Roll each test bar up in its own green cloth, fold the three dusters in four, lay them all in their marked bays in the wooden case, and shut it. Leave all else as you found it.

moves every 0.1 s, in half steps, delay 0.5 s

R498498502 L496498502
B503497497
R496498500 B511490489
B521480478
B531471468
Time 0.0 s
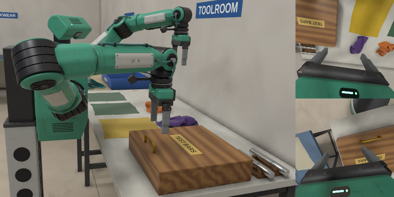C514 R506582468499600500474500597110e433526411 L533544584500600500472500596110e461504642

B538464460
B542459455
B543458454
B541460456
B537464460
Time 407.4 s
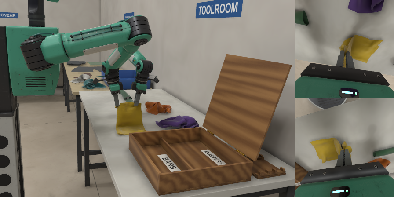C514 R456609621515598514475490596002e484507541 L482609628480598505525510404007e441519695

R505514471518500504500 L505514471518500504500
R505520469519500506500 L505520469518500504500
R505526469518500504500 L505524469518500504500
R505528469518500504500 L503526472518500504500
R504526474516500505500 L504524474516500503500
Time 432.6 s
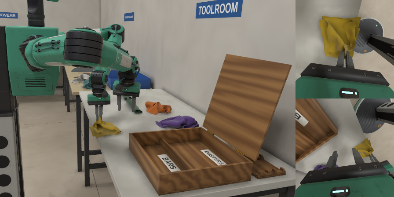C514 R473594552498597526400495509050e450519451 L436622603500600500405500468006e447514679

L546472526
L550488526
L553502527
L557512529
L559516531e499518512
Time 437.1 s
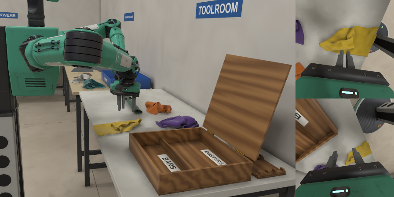C514 R473594552498597526400495509050e449519450 L462611612500600500405500468009e441507690

L473552490e515538483
L477552492e513542483
L483546493e511538485
L490536497e507530491
L492524499e505518491
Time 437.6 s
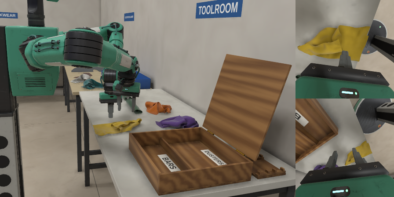C514 R473594552498597526400495509050e449519450 L450622606500600500405500468000e445512682

L494516501
L498508502
L498506502
L494502501
L488502499
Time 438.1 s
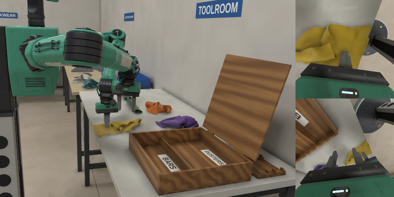C514 R473594552498597526400495509050e449519450 L445635604500600500405500468000e448522678

L482502496
L475502494
L471502495
L474502496
L478502496
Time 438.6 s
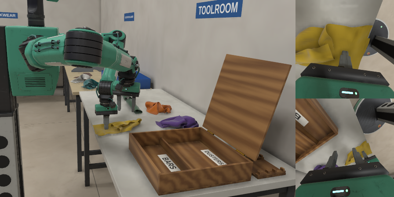C514 R473594552498597526400495509050e450519451 L445636604500600500405500468000e449524677

L482502498
L490496499
L494488501
L496476502
L496466502500500500510e496470504
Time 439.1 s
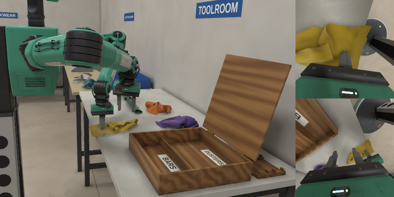C514 R473594552498597526400495509050e450519451 L439636602500600500405500468000e449525676

L499456508e491464515
L501448516500500500517e486458525
L504436528e479448538
L507426537500500500510e470438551
L506420548e461438560
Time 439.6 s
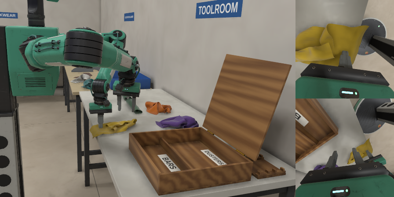C514 R473594552498597526400495509050e450519451 L438633602500600500405500468000e449523676

L507418552500500500510e454440564
L508420549e451446561
L508430545500500500510e451454557
L507442537e458464546
L503456530e469478531
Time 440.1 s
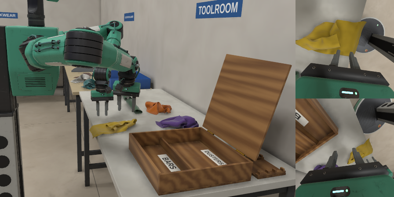C514 R473594552498597526400495509050e450519451 L439617608500600500405500468030e444510683

L501474516e483488518
hold
hold
hold
B499500500
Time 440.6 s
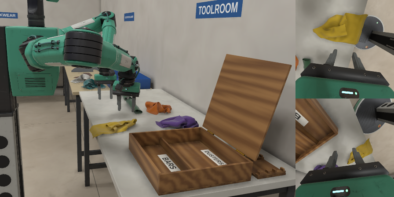C514 R473594552498597526400495509050e449520450 L442598620500600500405500468050e432496699

B491499500
B477498500
B462497501
B451497501
B446496500
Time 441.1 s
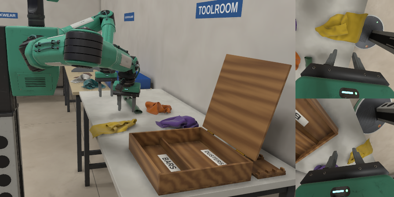C514 R473594552498597526400495509050e449519450 L442596621500600500405500468050e429494701

B448496500
B456496501
B469498501
B485499500
hold
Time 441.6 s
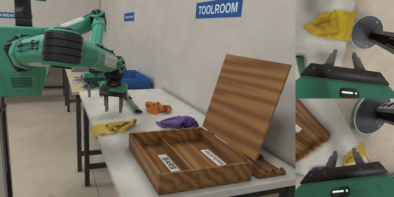C514 R457594546498597526400495508050e436519445 L425596615500600500405500467050e416494696

hold
hold
hold
hold
hold
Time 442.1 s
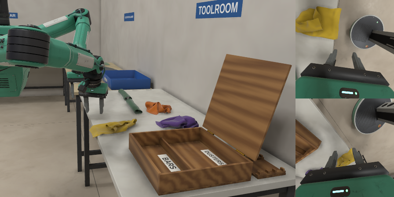C514 R440594540498597526400495508050e418519439 L409596609500600500405500467050e397495689

hold
hold
L498498500
L491498495496498502500
L483498485490496505500e500508502
